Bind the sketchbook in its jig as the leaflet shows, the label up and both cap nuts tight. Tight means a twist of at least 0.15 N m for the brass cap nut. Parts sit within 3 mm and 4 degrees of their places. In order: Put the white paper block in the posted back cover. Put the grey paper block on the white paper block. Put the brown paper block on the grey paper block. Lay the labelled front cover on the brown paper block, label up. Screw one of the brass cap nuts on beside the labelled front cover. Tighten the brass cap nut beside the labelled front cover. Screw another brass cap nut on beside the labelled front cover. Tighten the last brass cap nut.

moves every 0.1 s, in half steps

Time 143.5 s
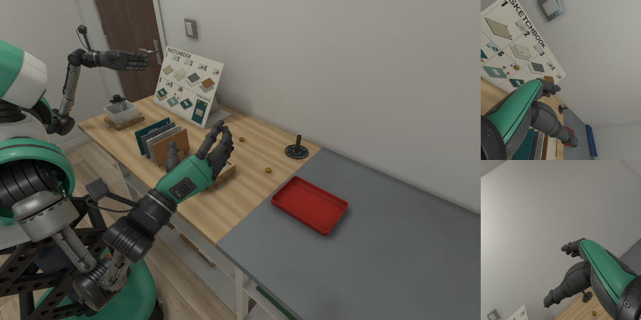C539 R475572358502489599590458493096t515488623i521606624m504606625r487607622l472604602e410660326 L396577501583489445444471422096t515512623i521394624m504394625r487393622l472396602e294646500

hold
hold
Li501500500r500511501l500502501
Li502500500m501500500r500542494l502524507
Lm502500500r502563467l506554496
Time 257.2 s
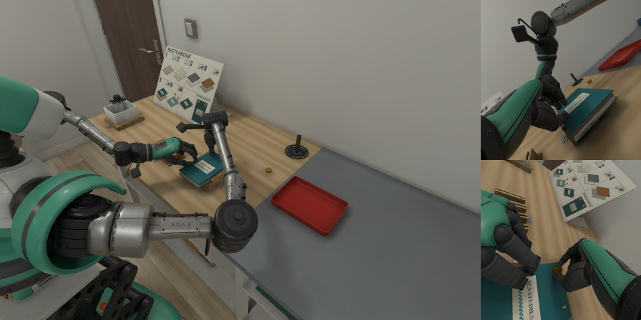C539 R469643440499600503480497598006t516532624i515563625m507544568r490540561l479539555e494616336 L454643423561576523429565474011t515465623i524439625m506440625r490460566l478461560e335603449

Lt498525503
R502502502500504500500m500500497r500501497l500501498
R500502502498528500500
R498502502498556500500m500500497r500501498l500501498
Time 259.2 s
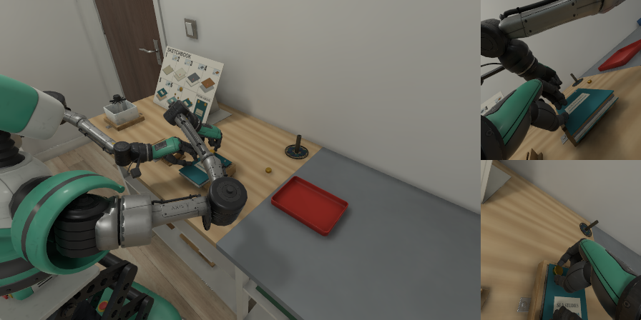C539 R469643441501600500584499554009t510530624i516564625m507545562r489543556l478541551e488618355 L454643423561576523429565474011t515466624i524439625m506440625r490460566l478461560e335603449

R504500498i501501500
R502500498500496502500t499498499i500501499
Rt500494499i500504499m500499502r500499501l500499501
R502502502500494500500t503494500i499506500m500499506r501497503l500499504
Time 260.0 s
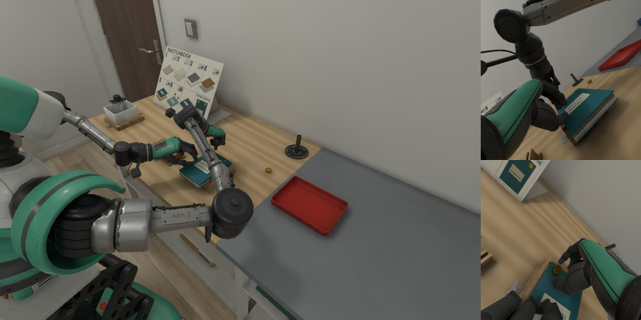C539 R469643440500600500550500587017t514524624i515570625m506544572r490540563l478539558e492617345 L454643423561576523429565474011t515466624i524439625m506440625r490460566l478461560e335603449

R502502502500420502500m500500502r500500502e514488449
R502502502500420502500m500500502r500500502
R504500500502420502500r500500502
R504502500502426502500m500500502
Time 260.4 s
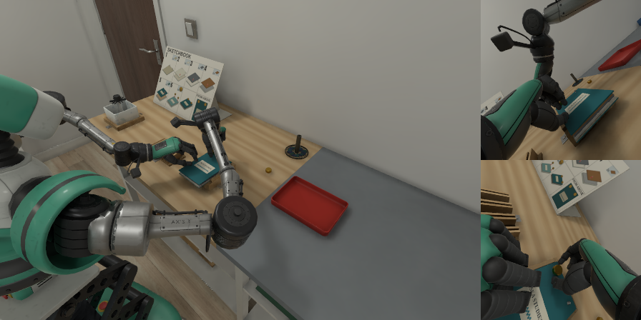C539 R469643440500600500494500600017t515525624i516569625m506544573r490540565l479539560e494616338 L454643423561576523429565474011t515466624i524439625m506440625r490460566l478461560e335603449

R504502502504454500500 Lt498526502
R502502502506482503500
R502504500
Lt498526503
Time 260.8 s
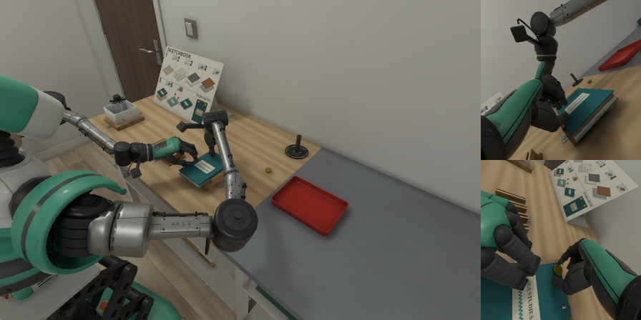C539 R469643440499600502480498598017t515525624i516569625m506544574r490540565l479539560e494616336 L454643423561576523429565474012t515466623i524439625m506440625r490460566l478461560e336603449

hold
Lt499525503
hold
Lt499524503
Rt500503500i499499500
Rt500505500i499496500
Rt500505500 Lt499524503
Rt500504500i500496500
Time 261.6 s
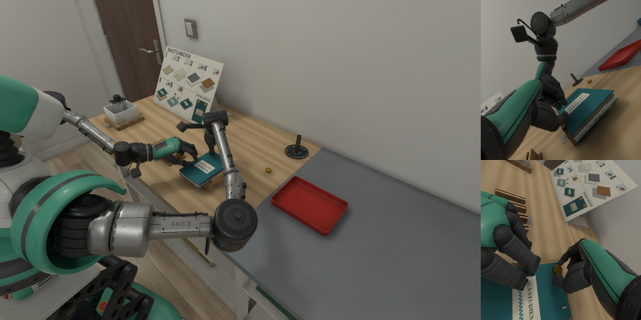C539 R469643440499600502480498598011t515529624i515566625m506544574r490540565l479539560e494616336 L454643423561576523429565474011t515466623i524439625m506440625r490460566l478461560e335603449

Rt500504500i500496500 Lt499523503
Rt500499500i500495500
Rt501506498i501494498m500500499
Rt502520493i503481493m500500497r500501498l500501498
Rt504532486i506470486r500500497l501500497
Rt504534484i506468484m500500497r500500497l501500497
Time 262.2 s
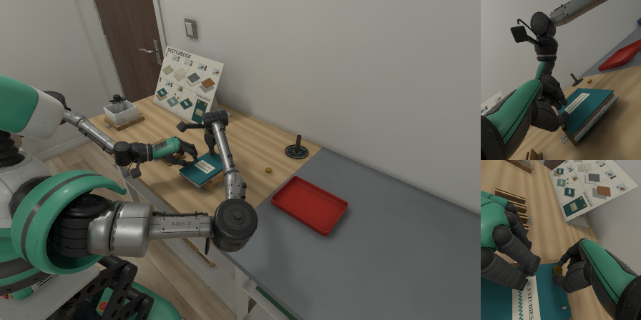C539 R469643440499600502480498598006t515532624i515563625m506544572r490540564l479539558e494616336 L454643423561576523429565474011t515466623i524439625m506440625r490460566l478461560e335603449

Rm500500497r500500497l501500497 Lt499522503
Rt504533485i506468484m500500497r500500497
Rm500500497r500500497l500500498
Rm500500497r500501497l500500498
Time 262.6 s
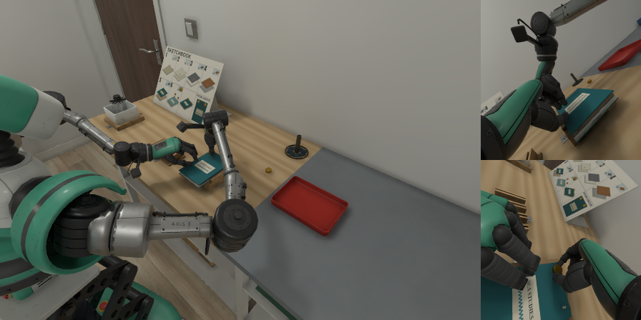C539 R469643440499600502480498598006t515532624i516563625m507544568r490540560l479539555e494616336 L454643423561576523429565474011t515466623i524439625m506440625r490460566l478461560e335603449

hold
R502500502500504500500m500500497r500501498l500501498
R500500502500528500500 Lt499521503
R498500502500556498500m500500497r500501498
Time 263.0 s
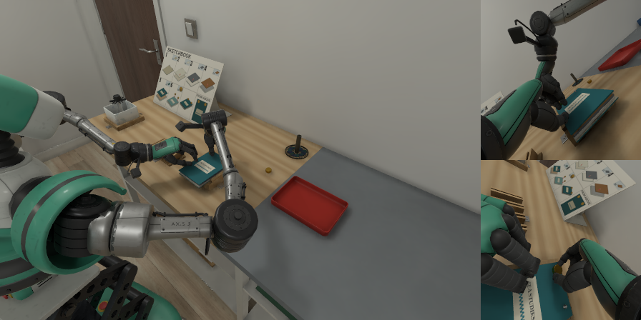C539 R469643440499600502488498599006t514532624i516563625m507544565r490541557l478540552e494616336 L454643423561576523429565474011t515466623i524439625m506440625r490460566l478461560e335603449

R498500502500568498500m500501498l500501499
R498500504500570500500
R500500504500572500500t511533485r499502499l500501499
R502500504500572500500
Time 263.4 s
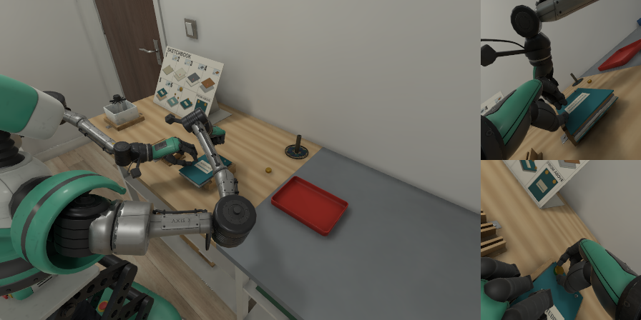C539 R468643441501600502538498592005t506533623i517562625m507545563r490542556l478541551e493617341 L454643423561576523429565474011t515465623i524439625m506440625r490460566l478461560e335603449

R502500504500572500500t517533485e488502555 Lt499520503
R502500504500572498500
R502500504498572498500
R502500504498566500500t518533484i504469485 Lt499520504
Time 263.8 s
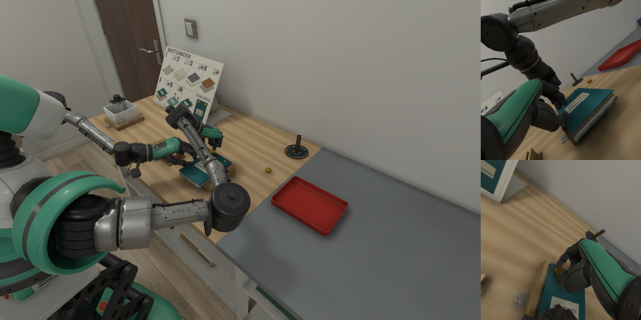C539 R468643441502600502579497561005t506533623i518562625m507545563r490543556l478542551e489618353 L454643423561576523429565474011t515465623i524439625m506440625r490460566l478461560e335603449

R502500504498542500500t519534484
hold
Rt520534484
Lt499521503
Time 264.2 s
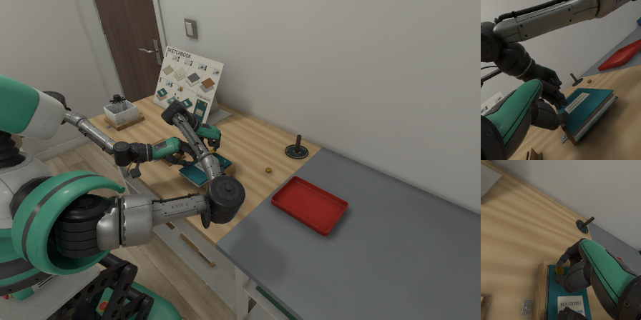C539 R468643441502600502589497546003t518535623i517561625m507545563r490543556l478542551e487619358 L454643423561576523429565474010t515464624i524439625m506440625r490460566l478461560e335603449

Rt508530485i505470485
Rt494512495i505473486 L504518504500498502500t497522502
Rt495505499i505475487
R497502494498496502500t494497503i503484493m500500502r500499502l500499501 L504518502
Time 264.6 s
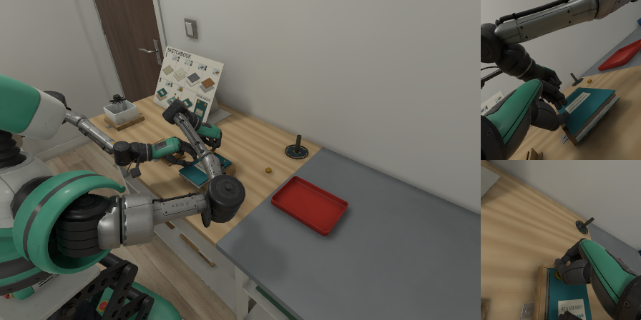C539 R469643442503600502589497545000t527558614i517554623m507545563r490543556l478542551e487619358 L454643423561576522429565473011t517466624i524439625m506440625r490460566l478461560e335603449

R497502492498494504500t491480508i500501500m500499504r500498506l501499503 Lt496521503
R499500490496492504500t489469509i499513502m500497508r500499506l501497506 Lt496521503
R501500490496492504500t489470508i499515502m499499508r500498507l501498507
Rt489473506i498512501 Lt496522503
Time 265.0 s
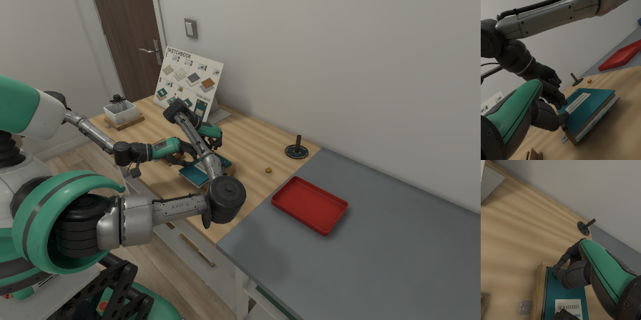C539 R469641441501600501587499549000t521542620i516565625m506543571r490541563l479539557e488618356 L454643423561576523429565473011t516466624i524439625m506440625r490460566l478461560e336603449

R500510496498496502500t491476505i499504501m500501503r500499503 Lt495522503
Rt492478503m500500502
R502510500498494500500t497491501r500500501 L501520506
R502502502498466500500t501503500
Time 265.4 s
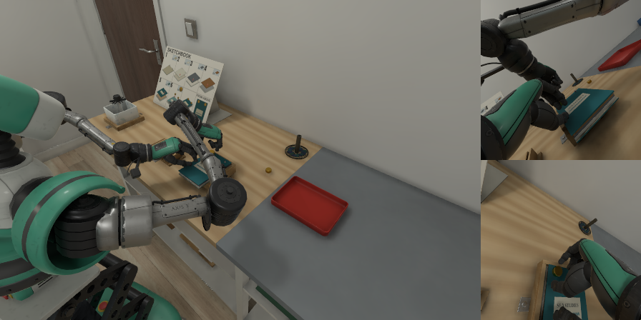C539 R469642440500600500586499551024t512517625i515570626m506543574r490540566l479539559e488619355 L454643423561576523429565474011t515465624i524439625m506440625r490460566l478461560e336603449

R504502502498434502500t503507500e523488442
R504500500500418502500
R504500500500414500500 Lt496523502
R502504502500414500500 Lt496523502
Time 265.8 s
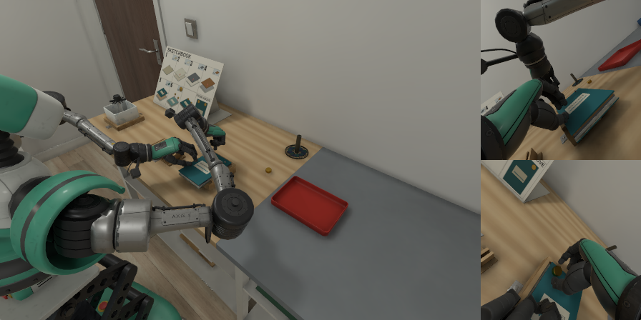C539 R469642440500600499554500584018t515524625i515570626m506543574r490540566l479539559e492617344 L454643423561576523429565474011t515465624i524439625m506440625r490460566l478461560e335603449

R504502502500414502500t500501500
R504502502500416502500
R504500502502422502500
R504502500506450503500 Lt496524502
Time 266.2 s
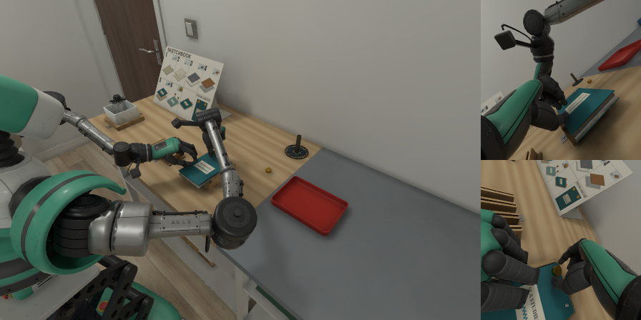C539 R469643440501600499489501599017t515525625i515570626m506543574r490540566l479539559e493617338 L454643423561576523429565473011t515465624i524439625m506440625r490460566l478461560e335603449

R504504500506480503500
R502502500504496502500
Lt495524503
hold
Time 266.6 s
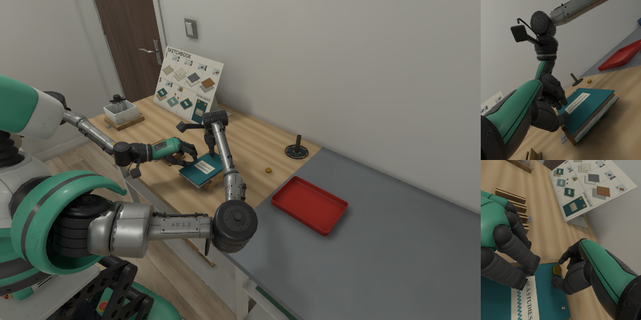C539 R469643440499600503480497598017t515525625i515570626m506543574r490540566l479539559e494617336 L454643423561576523429565473011t515466624i524439625m506440625r490460566l478461560e336603449

hold
Rt500505500i500493500
hold
Rt500505500i500492500
Rt500505500i501492500
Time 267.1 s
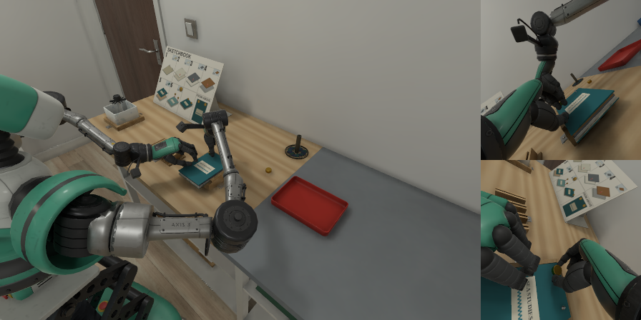C539 R469643440499600503480497598010t515529625i515564627m506543574r490540566l479539559e494617336 L454643423561576523429565473011t515466624i524439625m506440625r490460566l478461560e336603449

Rt501512497i502486496m500500499r500500499l500500499 Lt496525502
Rt503523492i505476490m500500497r500500497l501500498
Rt504530487i506469484l501501497
Rt504533485i505466482m500500497r500500497
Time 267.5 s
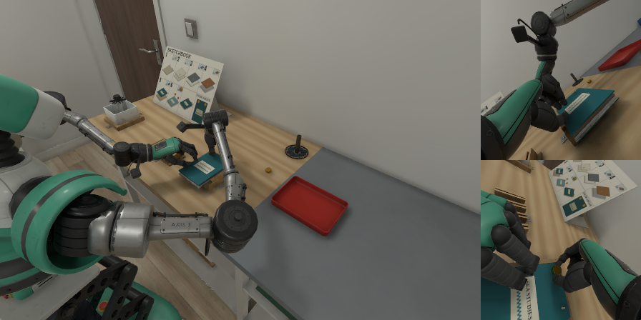C539 R469643440499600503480497598006t514531624i518561626m506543571r490540563l479539557e494617336 L454643423561576523429565473012t515466623i524439625m506440625r490460566l478461560e336603449

Rt505534484i503466481m500500497r500500497l501500497
Rt506527489i504473487m500500497r500500497l500500498
Rt506519493i502481492m500500497r500500497l500500498
Rt506517494i503483493m500500497r500501497l500501498
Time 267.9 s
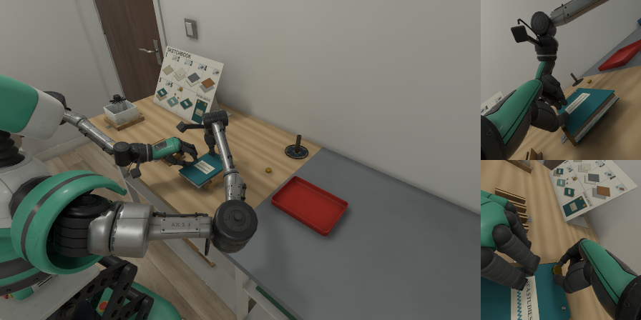C539 R469643440499600503480497598007t514530624i515562625m506543568r490540560l479540554e493617336 L454643423561576523429565473012t515466623i524439625m506440625r490460566l478461560e336603449

Rm500500497l500501498 Lt495524503
Rt504521493i504478492m500500497r500501498l500501498
Rt504524491i504475489r500501498
Rt505527489i505471487m500501498l500501499 Lt496523503
Rt505530487i505468485r500501499l500501499
Rt506534485i507466483m500501499r500502499
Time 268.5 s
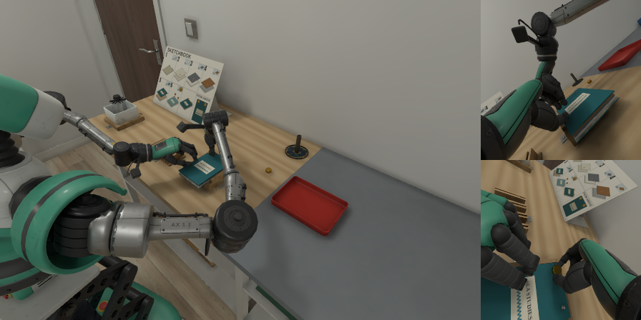C539 R469643440499600503480497598007t514531624i515561625m506545563r490543556l478542551e494617336 L454643423561576523429565473011t515466624i524439625m506440625r490460566l478461560e336603449

R500500502
hold
R498500502500516500500
R496500500500544500500
R494500499500562500500e502494504
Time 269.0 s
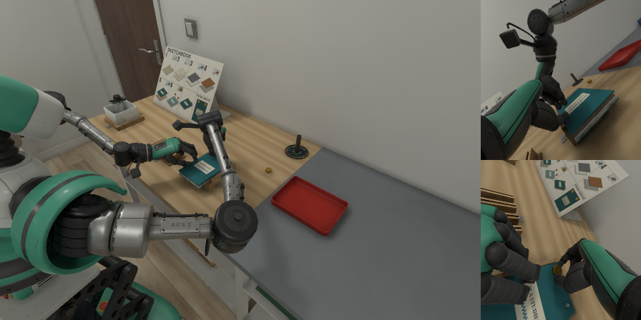C539 R469643440500600503500497600006t511532623i516561625m506545563r490543556l478542551e494617336 L454643423561576523429565473011t515466624i524439625m506440625r490460566l478461560e335603449

R494500503500570500500
R496500504500572500500t513533485 Lt496524503
R497500506500572500500
R497500506500572500500t519533485
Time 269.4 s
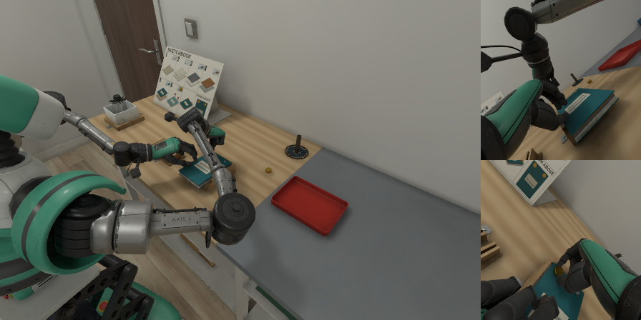C539 R468643441501600502550498587005t506532623i517560625m506545563r490543556l478542551e493618342 L454643423561576523429565473011t515466624i524439625m506440625r490460566l478461560e335603449

R499500506500572500500
R501500506498572498500e478500566
R501500506498572498500t520534484
R500500504500558498500 Lt497524502
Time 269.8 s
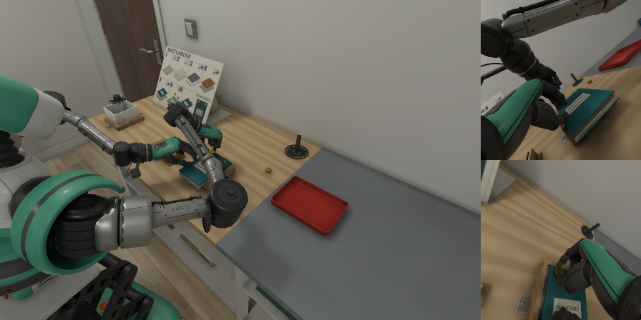C539 R468643441502600502585497552005t506532623i517560625m506545563r490543556l478542551e488619354 L454643423561576523429565474011t515466624i524439625m506440625r490460566l478461560e336603449

R500500504500530500500t522535484i506469484
hold
hold
Rt524535483i506470485
R500500502498496500500t513519495i502484494 L502518504
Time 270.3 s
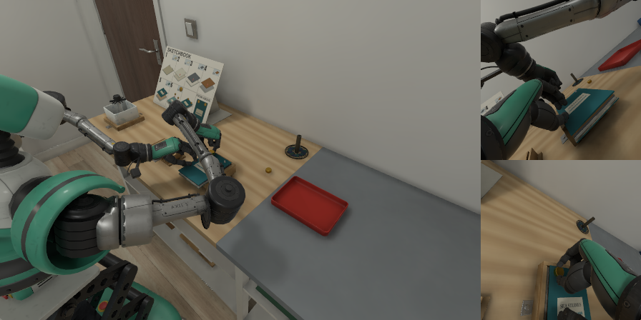C539 R468643441502600502589497546006t506531623i516560625m506545563r490543556l478542551e487619357 L454643423561576523429565473011t515466624i524439625m506440625r490460566l478461560e335603449

R502500500498482502500t499500500i500499500
R507500493498472504500t488491501i501502500 Lt496525502
R508500487498470504500t487486502i500504500
R509500489498476502500t490493500i500503500
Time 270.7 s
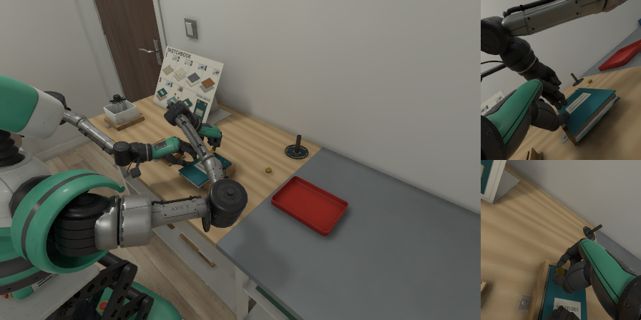C539 R468642441500600501579499561009t512529624i516563625m506545563r490543556l478542551e489619353 L454643423561576523429565473012t516466624i524439625m506440625r490460566l478461560e336603449

Rt493498499i500501500 L502520504t495525502
R502502502t500495500i500505500m500499504r500498504l500499503 Lt496524502
Rt504496501i499506500m500498507r500499504
R502502502t507498501m500498507r500498507l501498506
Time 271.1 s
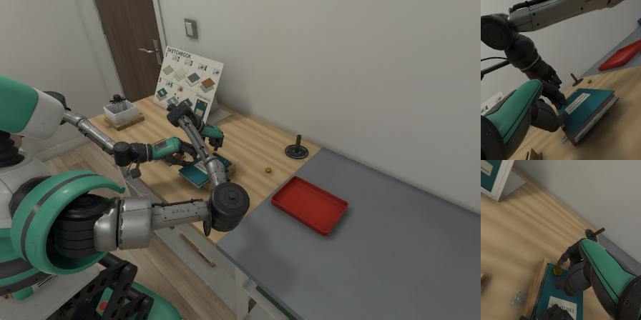C539 R469642440500600500576500565016t509525623i516568625m506543567r490542559l478541553e490619351 L454643423561576523429565473012t515466623i524439625m506440625r490460566l478461560e336603449

Rt505500501i499501500m500500506l500499503 Lt496524503
Rt503500501m500501504r500499505l500500503
Rm500500502r500500502l500500502
Rt501500500m500501502r500500502
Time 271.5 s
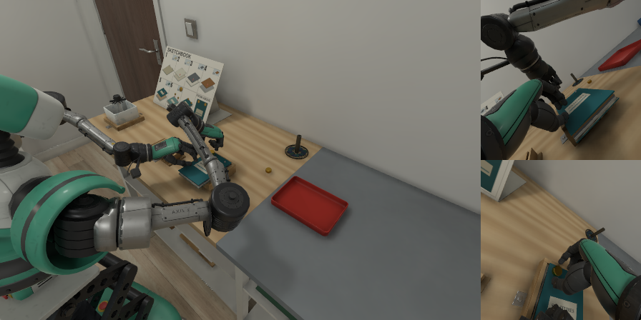C539 R469642440500600500576500565017t514524625i515570625m506543573r490540565l478540558e490619351 L454643423561576523429565473012t515466623i524439625m506440625r490460566l478461560e336603449

R502496502t501495500i500505500l501499502
R502486502
R504468500500498500500 Lt497524503
R510452499e506476503
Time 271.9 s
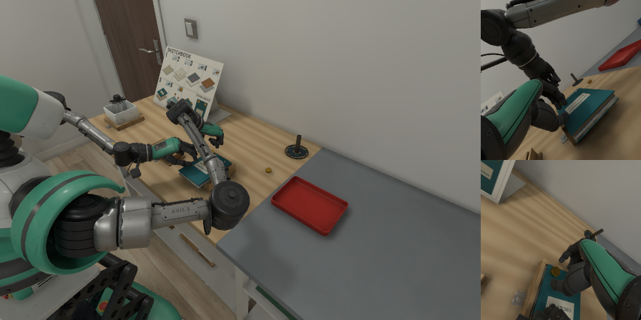C539 R469639440500600500576500565024t515520625i515574625m506544574r490540566l479539559e490617352 L454643423561576523429565473011t515466623i524439625m506440625r490460566l478461560e336603449

R533450492505498495500
R567468482512498487500
R592482473514496484500 Lt496525503
R602492470514496486500
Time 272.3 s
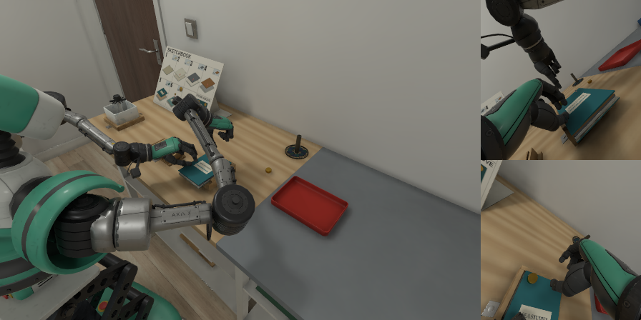C539 R481631437508599507574489566025t515519625i515574625m506544574r490540566l479539559e493614342 L454643423561576523429565473011t516466624i524439625m506440625r490460566l478461560e335603449

R604496470509496489500
R606502472505496493500
R606508474500494498500e506480434
R606514474495494505500
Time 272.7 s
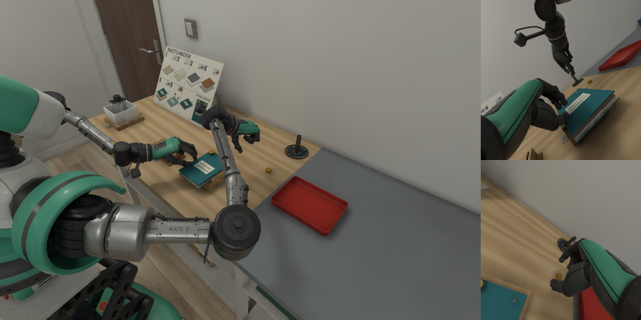C539 R503631431513599512571483569025t515519625i515574625m506544574r490540566l479539559e495611326 L454643423561576523429565473011t515466624i524439625m506440625r490460566l478461560e335603449

R597526477493496509500
R580544483491498511500
R559558493489498511500 Lt496525502
R536566502489500511500
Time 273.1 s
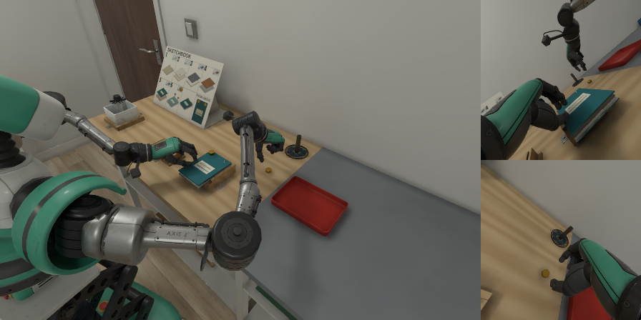C539 R520639427505600505570493571025t515519625i515574625m506544574r490540566l479539559e495611323 L454643423561576523429565473011t515466624i524439625m506440625r490460566l478461560e335603449

R517558508491500509500
R507544507493500505500
R504524504
R502512502
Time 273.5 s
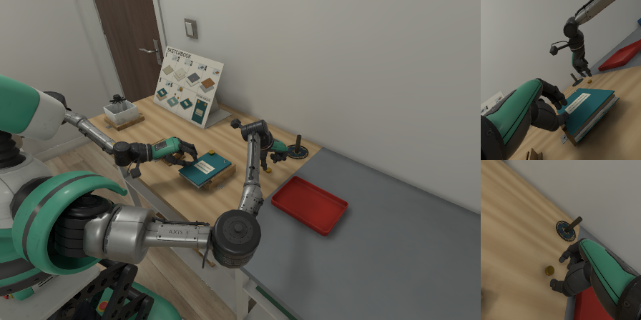C539 R523648427500600500570500571025t515519625i515574625m506544574r490540566l479539559e495613325 L454643423561576523429565473012t515466624i524439625m506440625r490460566l478461560e335603449

hold
hold
R502500502500500502500
hold
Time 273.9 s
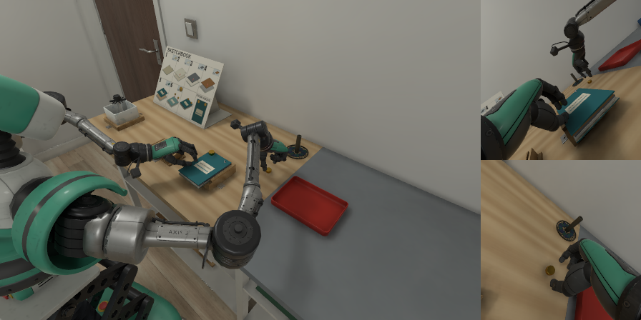C539 R523649427500600500570500571025t515519625i515574625m506544574r490540566l479539559e495613325 L454643423561576523429565473012t515466624i524439625m506440625r490460566l478461560e335603449

hold
R500504504
R499508506
R497512508
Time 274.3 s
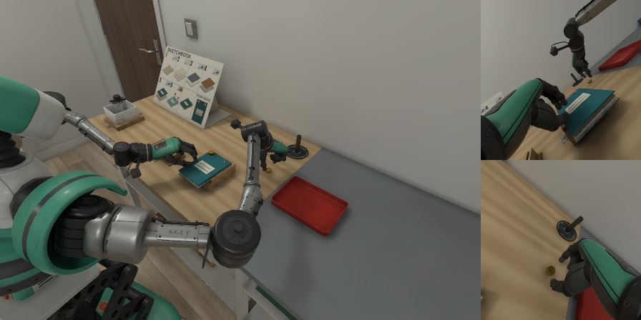C539 R522649428500600500570500571025t515519625i515574625m506544574r490540566l479539559e495613326 L454643423561576523429565473012t515466624i524439625m506440625r490460566l478461560e335603449

R499512508
R499512506
R502512504
R502514502
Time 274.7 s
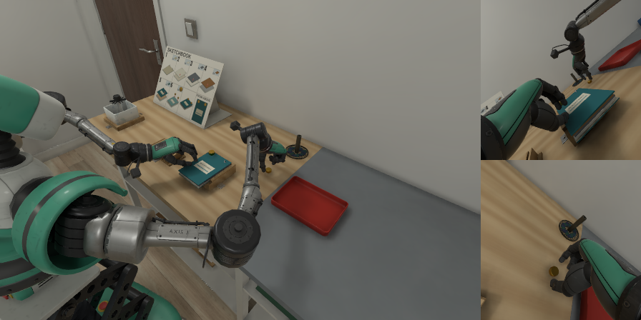C539 R522651429500600500570500571025t515519625i515574625m506544574r490540566l479539559e495614326 L454643423561576523429565473012t515466624i524439625m506440625r490460566l478461560e335603449

R502514502
R502514500
R502514502
R502514502
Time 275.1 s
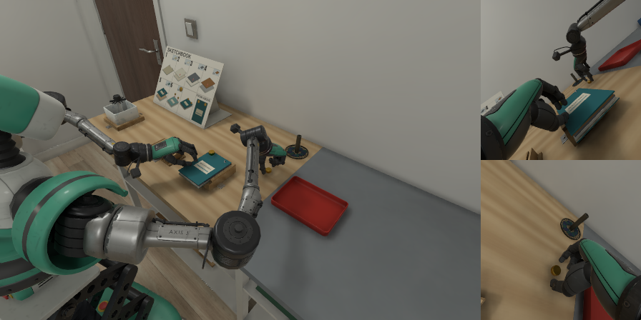C539 R522654428500600500570500571025t515519625i515574625m506544574r490540566l479539559e495615326 L454643423561576523429565473012t515466624i524439625m506440625r490460566l478461560e335603449

R502514502
R502512500
R502512500
R502502502
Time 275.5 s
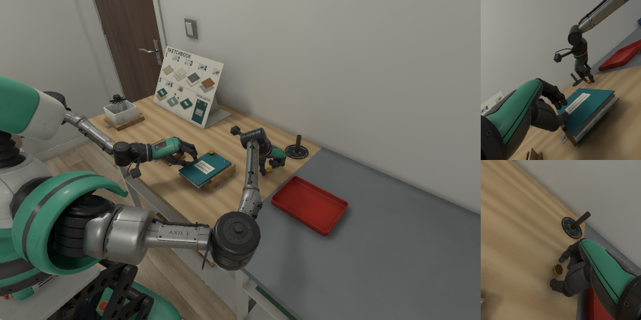C539 R522656428500600500570500571025t515519624i515574625m506544574r490540566l479539559e495615326 L454643423561576523429565473012t515466624i524439625m506440625r490460566l478461560e336603449

hold
hold
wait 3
Rt500503500i500499500
R502502502500500498500t500507500i500495500
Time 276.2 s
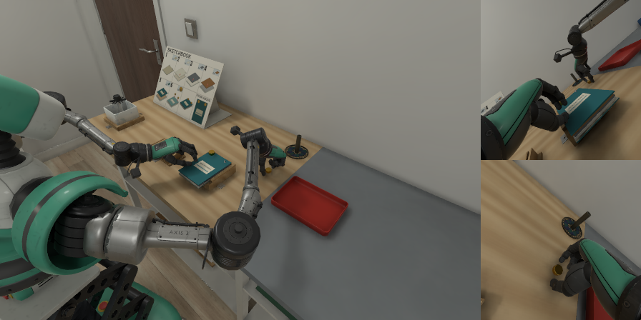C539 R522656429500600500570500571023t515521625i515574625m506544574r490540566l479539559e495615326 L454643423561576523429565473012t515466624i524439625m506440625r490460566l478461560e335603449

hold
Rt500505500i500495500
R502502502t500505500i500495500
Rt500505500i500495500
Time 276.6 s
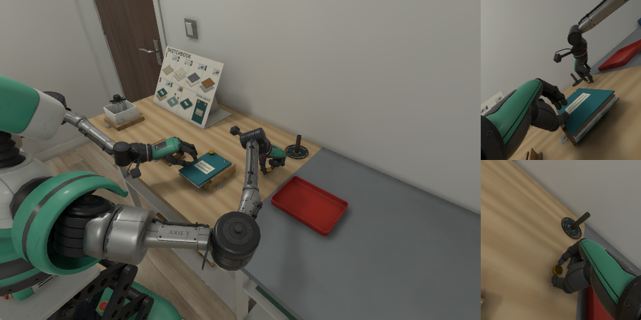C539 R522655429501600500570499571013t515528625i515567625m506544574r490540566l479539559e495615326 L454643423561576523429565473012t515466624i524439625m506440625r490460566l478461560e336603449

Rt500505500i500495500
R502500502t500505500i500495500
R502492502t500502500i500499500
R502480502t501506498i501494498m500500499r500500499l500500499
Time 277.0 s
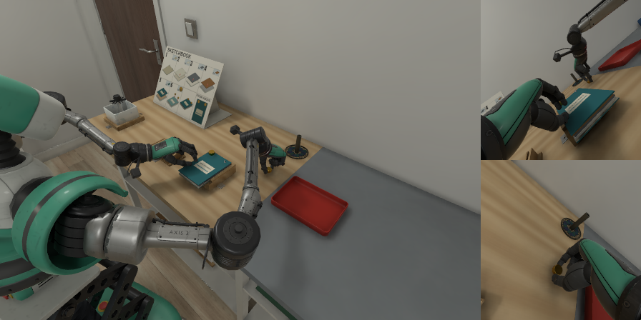C539 R522654429501600500570499571010t515530625i515565626m506544574r490540566l479539559e495615326 L454643423561576523429565473012t515466624i524439625m506440625r490460566l478461560e335603449

R500462502t501512496i502488496m500500497r500500497l500500498
R498446502t501515495i502486495l501500497
R494438501498498502500m500500497r500500497
R486438502498494502500i502487496m500500497r500500497l501501497
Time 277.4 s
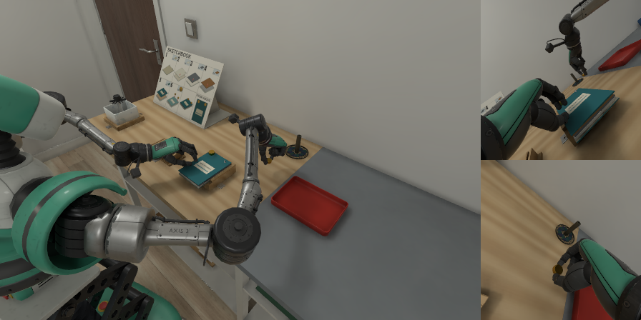C539 R521642428500600500569500572007t515531624i516563625m507544571r491540563l479539556e495613327 L454643423561576523429565473012t515466624i524439625m506440625r490460566l478461560e335603449

R459446503500488500500t502514496m500500497
R433456502500480500500m500500497r500500497l500500498
R415466500500474500500m500500497l500500498
R407476501500472502500m500500497r499500497l500500498
